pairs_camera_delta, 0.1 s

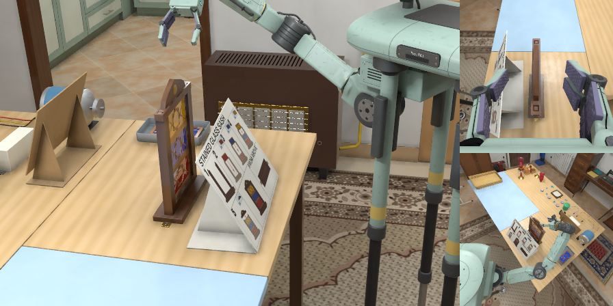R -143 -319 1918, -16 92 -36, -97 -8 24, 80. Base. Camera 1056, -4 -89 -45

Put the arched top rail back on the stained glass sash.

done
